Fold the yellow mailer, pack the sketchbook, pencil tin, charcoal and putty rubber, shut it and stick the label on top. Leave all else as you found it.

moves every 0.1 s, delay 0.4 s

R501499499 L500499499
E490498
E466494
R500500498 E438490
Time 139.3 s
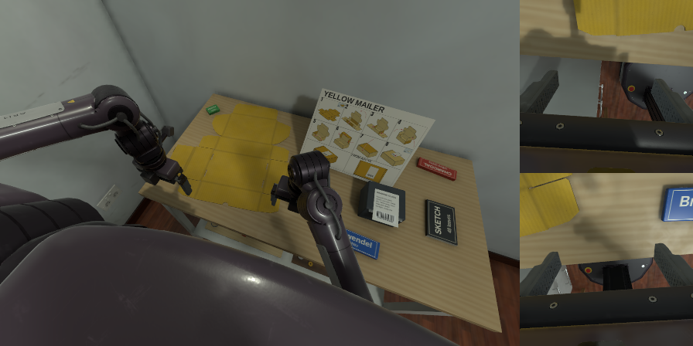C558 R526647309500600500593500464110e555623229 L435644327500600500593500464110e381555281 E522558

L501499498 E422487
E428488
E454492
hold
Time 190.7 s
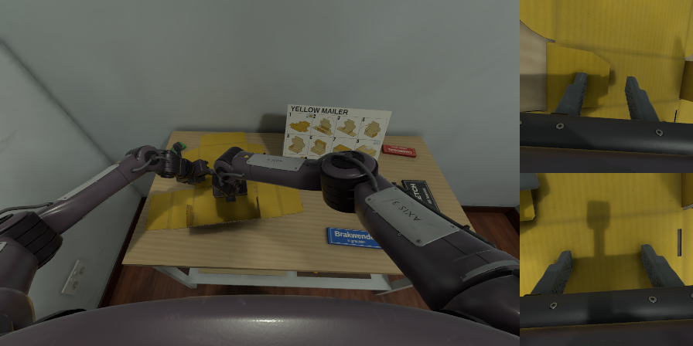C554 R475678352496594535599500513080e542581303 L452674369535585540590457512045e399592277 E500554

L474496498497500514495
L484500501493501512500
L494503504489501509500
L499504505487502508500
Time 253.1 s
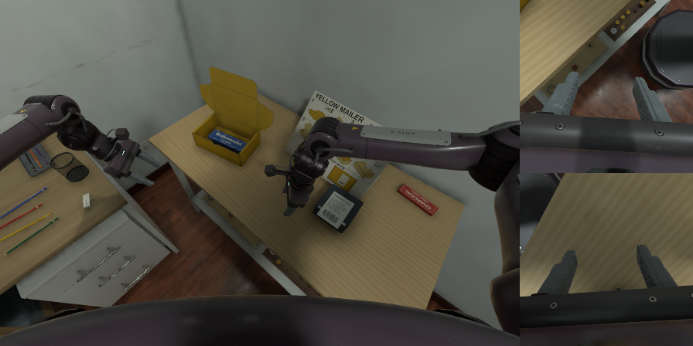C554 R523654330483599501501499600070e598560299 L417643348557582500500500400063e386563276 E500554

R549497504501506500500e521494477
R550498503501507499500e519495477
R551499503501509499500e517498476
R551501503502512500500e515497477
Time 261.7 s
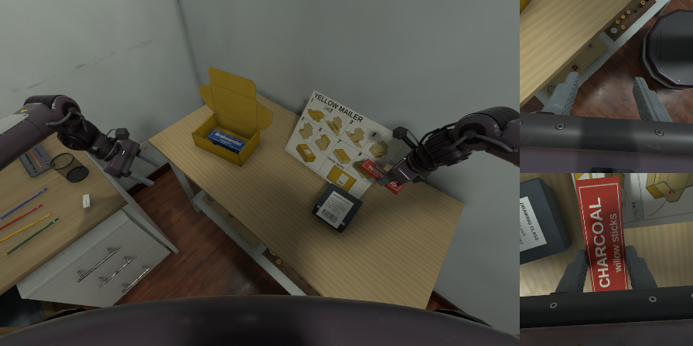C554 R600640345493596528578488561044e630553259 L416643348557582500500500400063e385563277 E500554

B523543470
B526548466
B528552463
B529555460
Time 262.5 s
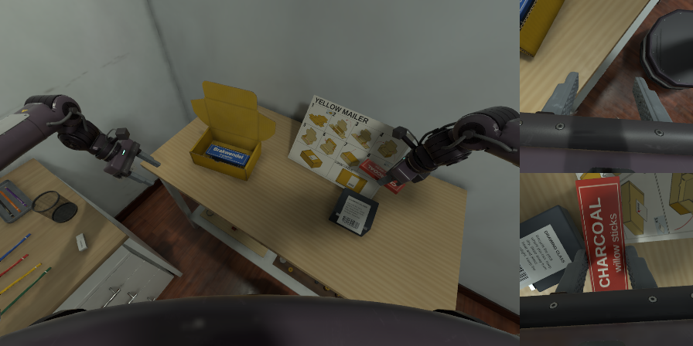C554 R600640346493596528578488561044e630553259 L416643349557582500500500400063e385563278 E500554

B531557459
B530555460
B528551463
B525547466
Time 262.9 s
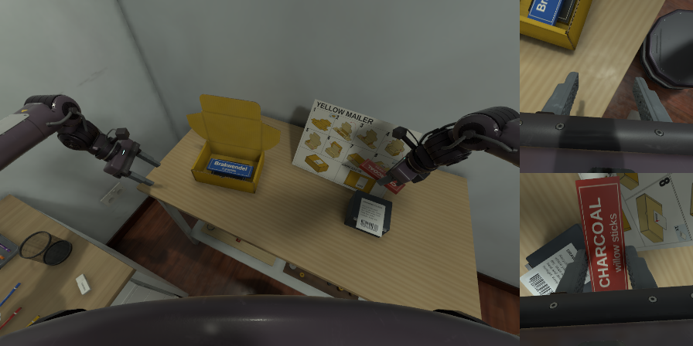C554 R600640345493596528578488561044e633553260 L416643349557582500500500400063e388563274 E500554

B522542470
B519536474
B515529479
B511522484
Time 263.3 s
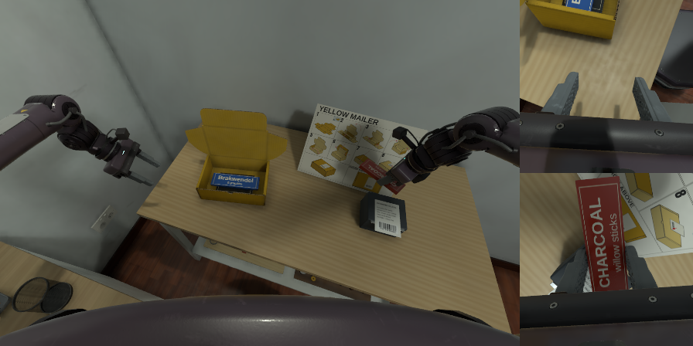C554 R600640345493596528578488561044e631553259 L416643348557582500500500400063e386563277 E500554

B508514490
B504507495
hold
hold
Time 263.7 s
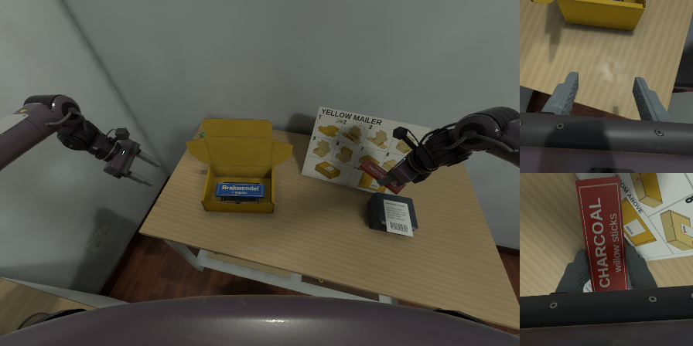C555 R600640345493596528578488561044e632553258 L417643348557582500500500400063e387563275 E500554

hold
hold
hold
hold
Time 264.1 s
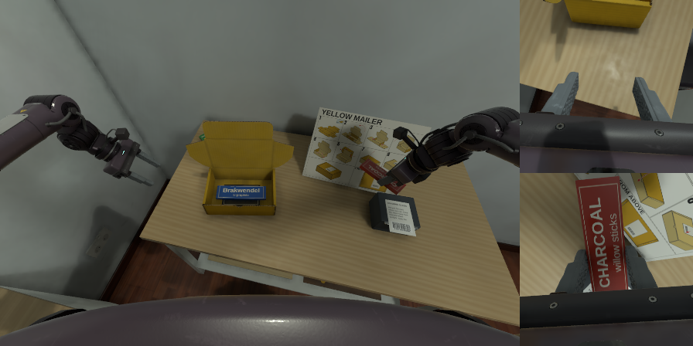C554 R600640345493596528578488561044e630553258 L416643348557582500500500400063e385563277 E500554

hold
hold
R478502499500497500500
R456505501499494500500
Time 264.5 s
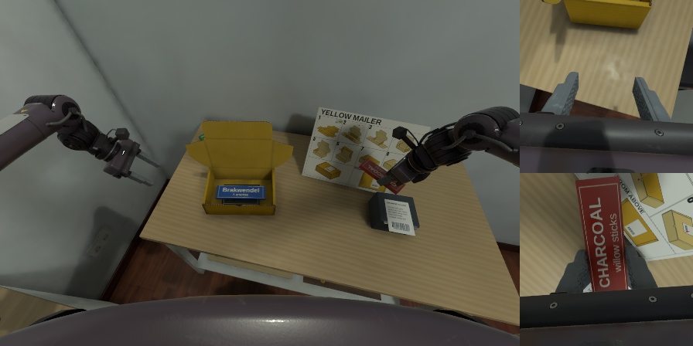C554 R600640345493596528578488561044e630553259 L416643348557582500500500400063e386563277 E500554

R448506502498493499500
R448506502498493500500
R449506501499493500500
R449506500499492500500e481502533
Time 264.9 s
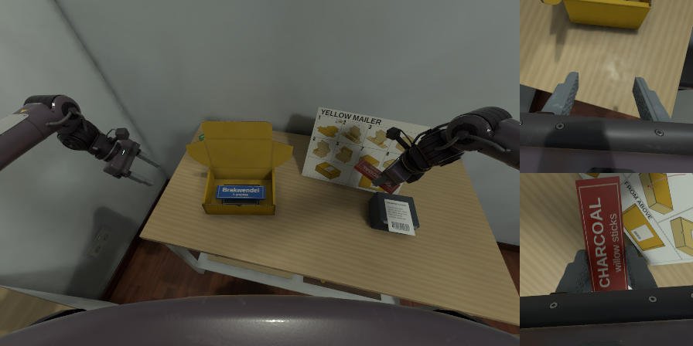C554 R593641345492596527576489564043e629553260 L416643348557582500500500400063e385563277 E500554

R449505500498490500500e478502534
R449504500498487501500e475504533
R449505499498486501500e473507531
R450504500498486501500e471506530
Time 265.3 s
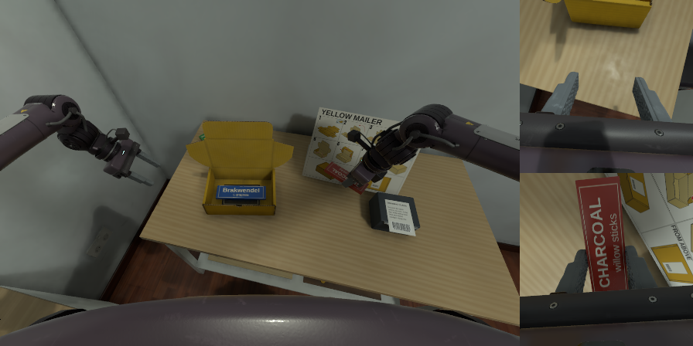C554 R573643346490597524570490571043e624556272 L416643348557582500500500400063e386563277 E500554

R450504499498486501500
R450504500498486501500
R450505501499487501500
R450505503499487501500
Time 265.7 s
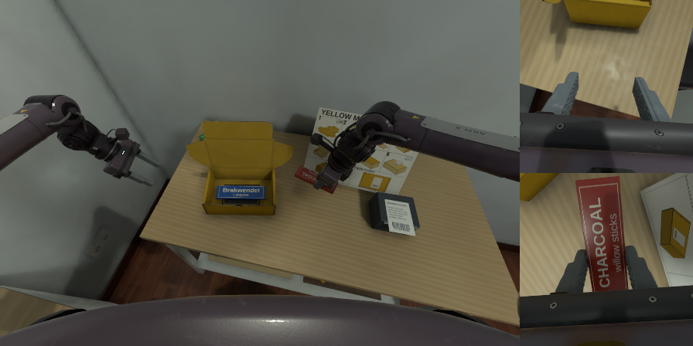C554 R547647346485597517553493585044e614558286 L416643348557582500500500400063e386563277 E500554

R451506504499486502500e459504522
R451506504499486503500e458503519
R451505504499487502500e455503516
R452507504499487502500
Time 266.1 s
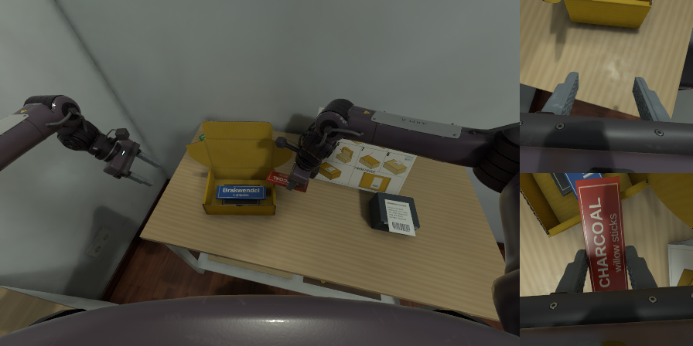C554 R527649347482598512536496593043e599560298 L416643348557582500500500400063e386563277 E500554

R457511504500487502500
R464517503500489502500
R477528502500494502500
R490536501
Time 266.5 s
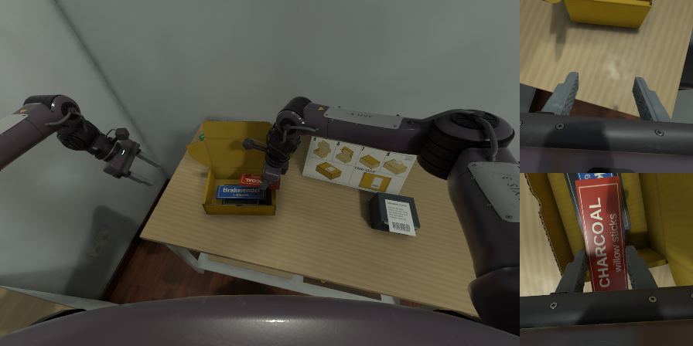C554 R502652349477597504513499599043e580562306 L416643348557582500500500400063e386563276 E500554

R498530499
R501519499
R502511499
R502507498500500500516
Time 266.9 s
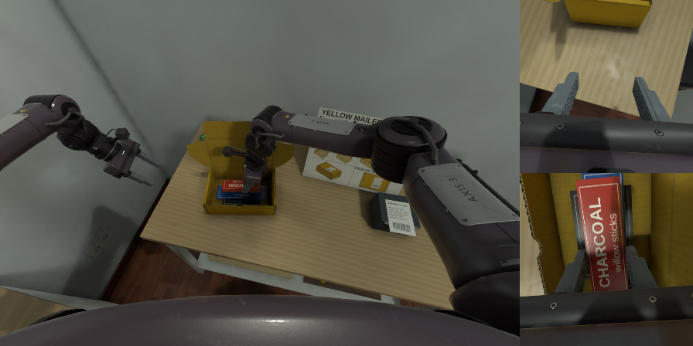C554 R488663350474597500500500600043e563567308 L417643348557582500500500400063e386563276 E500554

hold
hold
hold
R500501499
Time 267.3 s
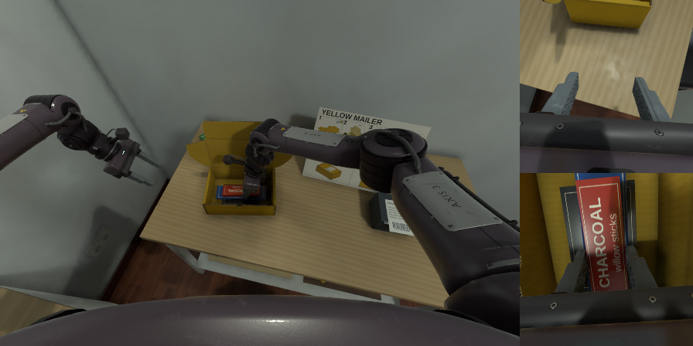C554 R488670351474597501500499600043e559572307 L417643348557582500500500400063e386563277 E500554

hold
hold
hold
hold
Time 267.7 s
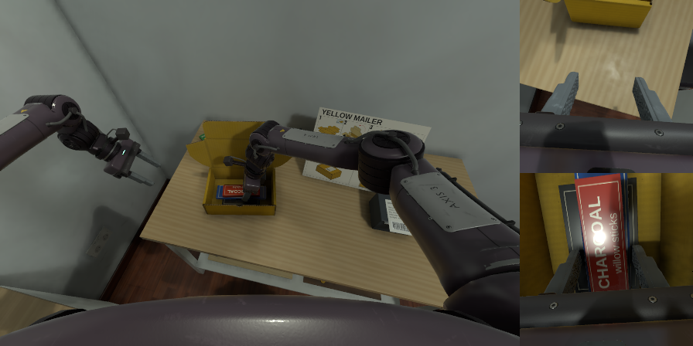C555 R488672351474597500500500600060e558573307 L417643348557582500500500400063e386563276 E500554

hold
hold
hold
R502498498
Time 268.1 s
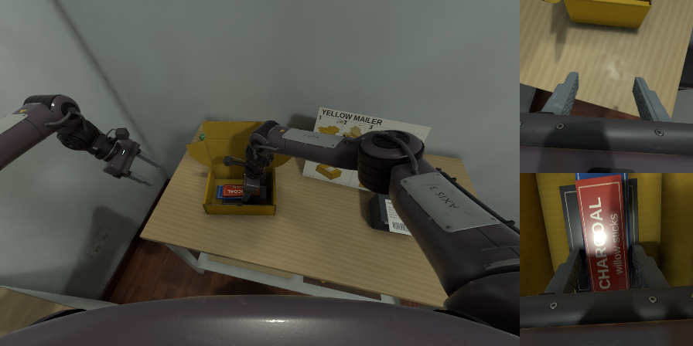C554 R488672351474597500500500600060e558573307 L417643348557582500500500400063e386563277 E500554

hold
hold
hold
R502478498 L489495501500492502509e496496495
R503457498 L477491504500485504500e491492486
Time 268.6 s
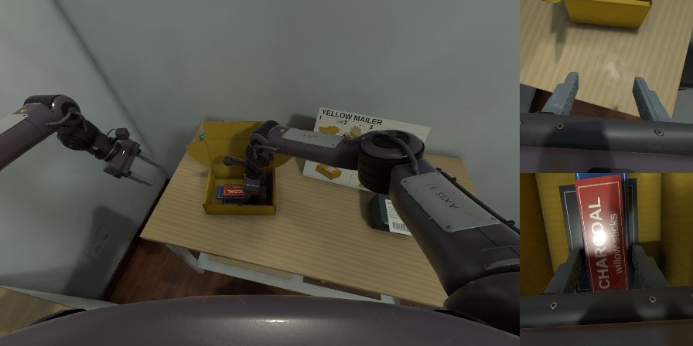C554 R488672350474597500500500600060e558573307 L417643348557582500500500400063e386563276 E500554

R507450496 L473488503500483504500e490493486
R513453493 L473488503500482505500
R521457492e525476501 L472489504501482505500
R527459491 L472490505501483504500
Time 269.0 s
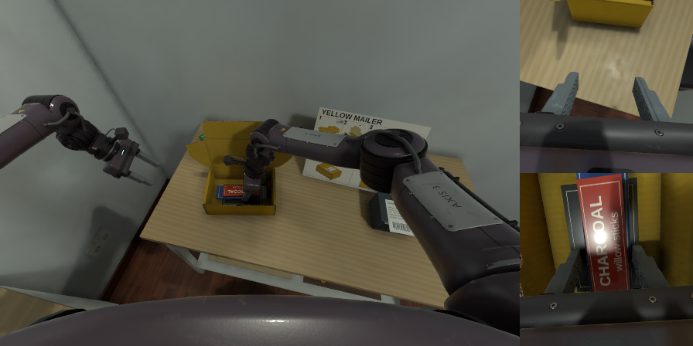C555 R488671350474597500500500600060e560571307 L416643348557582501502500400063e385562275 E500554

R530460490 L471489505500483504500
R530460489 L468487505501482504500
R530461489 L463485504502482503500
R529460489e526472490 L459484503503482502500
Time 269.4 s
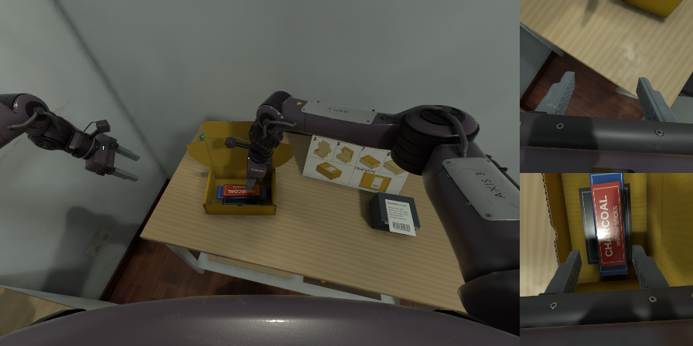C554 R493647349474597501500499600060e572560309 L402638351547586518532502405072e380559266 E500554

R529460489e522462488 L458484504503482501500
R530460489e523467485 L459485503504483500500
R531460489e521470483 L462485504505483499500
R531460489e519466480 L466486503505483498500
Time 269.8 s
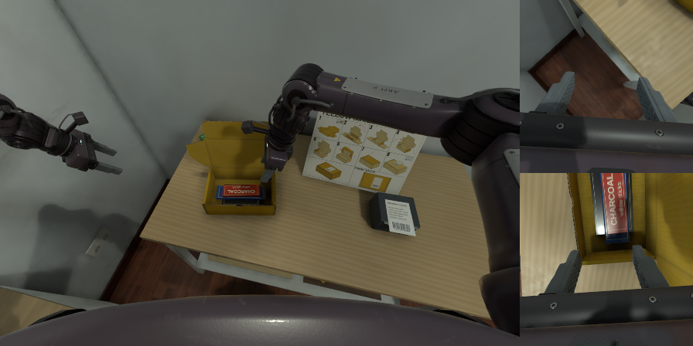C554 R506630345474597501500499600060e587552305 L386633353536588530556505418072e376557260 E500554

R530461489e516466478 L468486503506483498500
R528463490e513469478 L468487503506483498500
R517477494e506481487 L467486503506483497500
R506493498 L467486503506483497500
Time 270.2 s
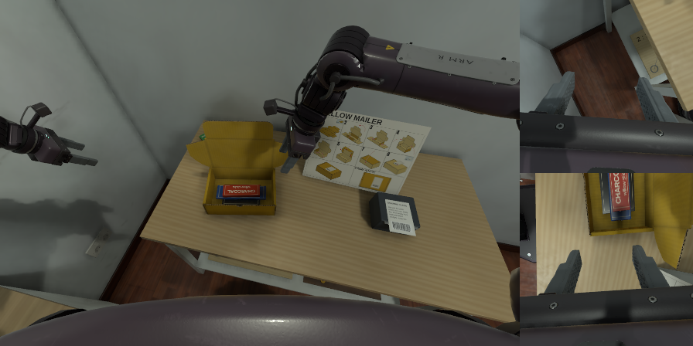C554 R519612340474597501500499600060e599536298 L368626355526586544577509436072e375555255 E500554

L467487504506483498500
L470488504506484498500
L482491501504490499500
L496496498501497500500
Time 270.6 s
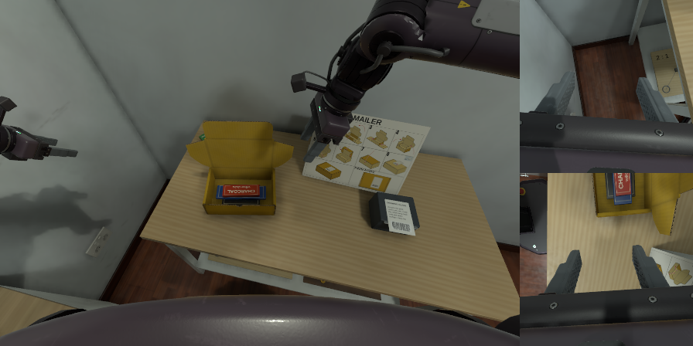C554 R529597337474596501500499600060e605524289 L352620358516581557591510459072e373554250 E500554

L502498498
hold
R501499499
hold
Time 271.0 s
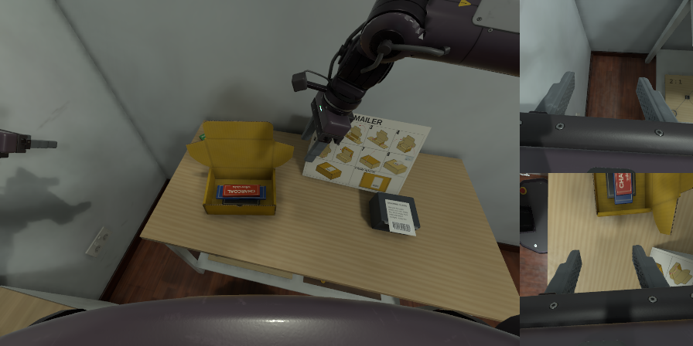C554 R530597337474597500500500600060e606524289 L340616359506576565598509480072e373554247 E500554

L502499499
L503498498
hold
hold
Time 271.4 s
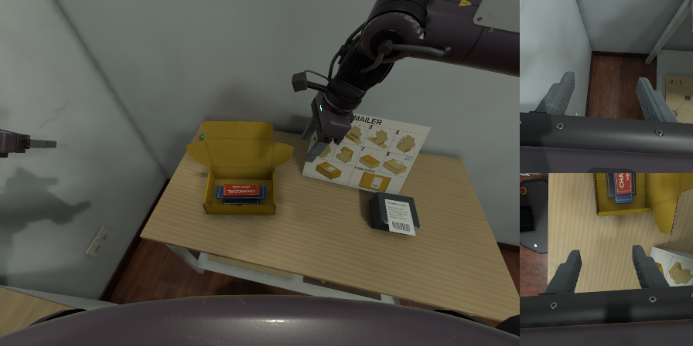C554 R530597337474597500500500600060e605524289 L340616359505576565598509481072e373554247 E500554

L501499499
hold
B500500497
B500501487
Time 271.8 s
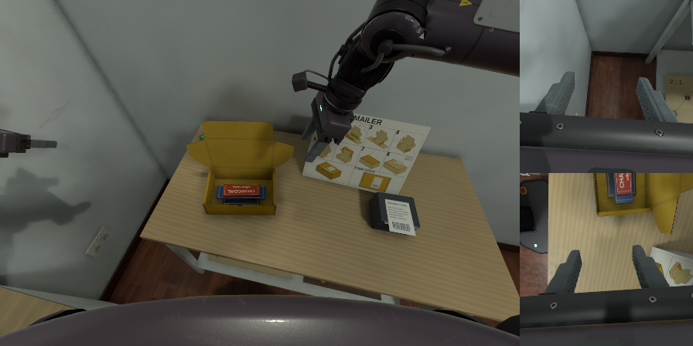C554 R530597337474597500500500600060e605524289 L340616359505576565598510481072e373553247 E500554

B501501474
B501502461
B501502449
B501503440
B502503433
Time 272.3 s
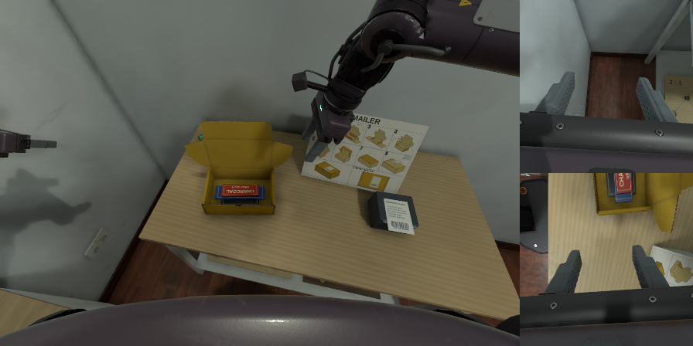C554 R530597337474597500500500600060e606524288 L340616359505576565598509481072e373553248 E500554

B502503429
B501503428
B501503429
B502503433
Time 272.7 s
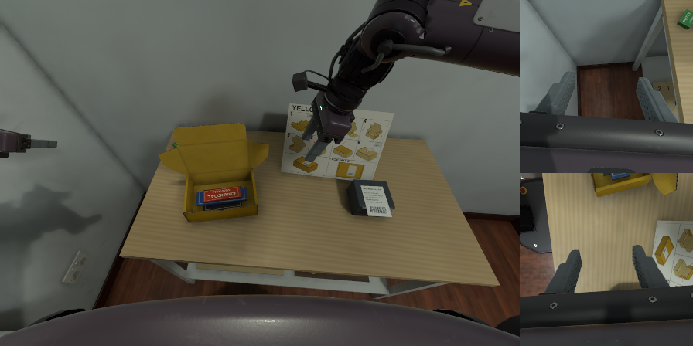C554 R530597337474597500500500600060e606524289 L340616359505576565598509481072e373553247 E500554

B502503440
B501502450
B501502460
B500501472
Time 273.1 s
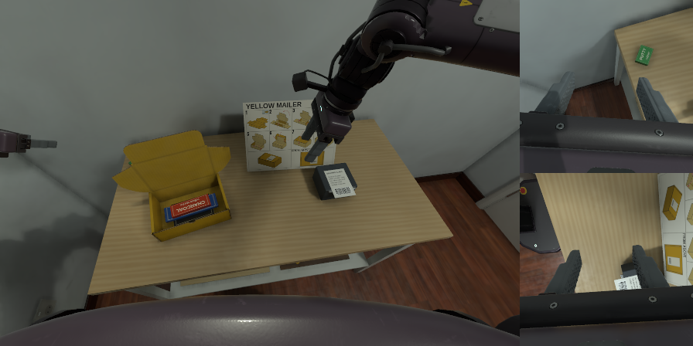C554 R530597337474597500500500600060e607524286 L340616359505576565598509481072e373553250 E500554

B500501486
hold
hold
hold
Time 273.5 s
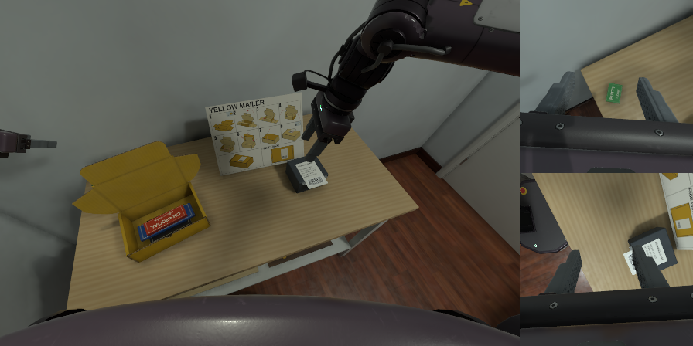C554 R530597337474597500500500600060e605524289 L340616359505576565598510481072e372553247 E500554

hold
hold
hold
hold
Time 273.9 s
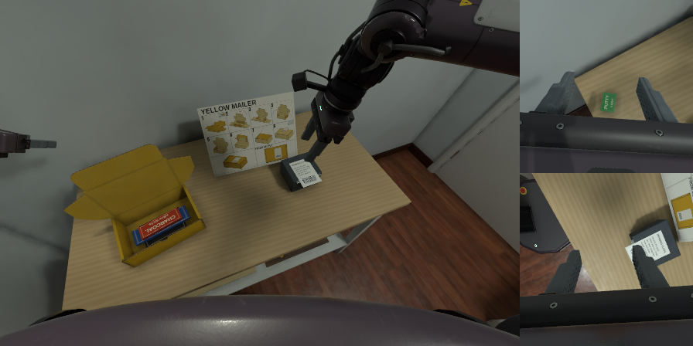C554 R530597337474597500500500600060e605524289 L340616359505576565598510481072e373553247 E500554

hold
R501500499
R501503499e498503502 L502502499e501505504
R501508499e498509502 L502507499e501510504
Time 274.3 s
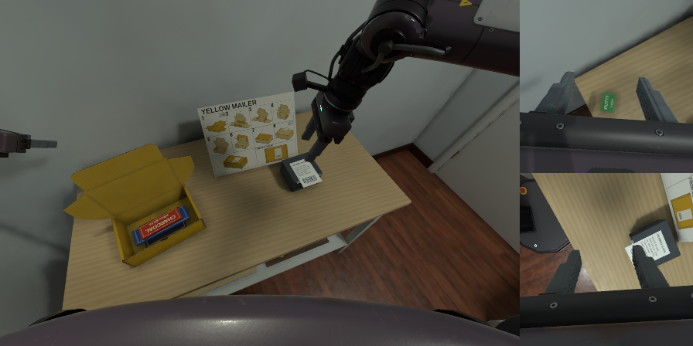C554 R530597337474597500500500600060e605524289 L340616359505576565598510481072e373553247 E500554

R501513499e498514502 L502512499e501515504
R501517499e498518502 L501516499e501519504
R501522499e498521502 L501522499e501521504
R501525498e498523502 L501524499e501523504
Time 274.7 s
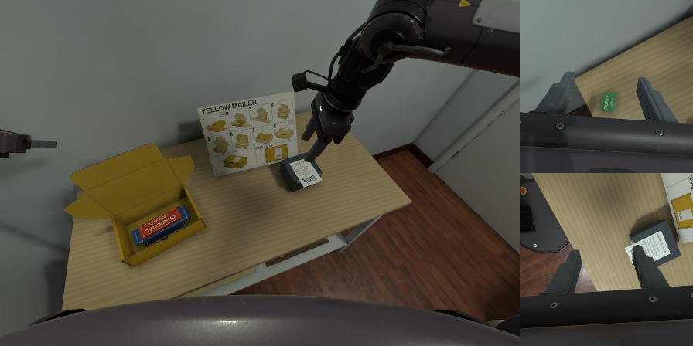C554 R530597337474597500500500600060e606524289 L340616359505576565598510481072e373554247 E500554

R501524498e498523502 L501522499e501524503
R502522499e498522502 L502522498e501523503
R502521499e498521502 L502520498e501522503
R501518499e498520502 L501517498e501521503
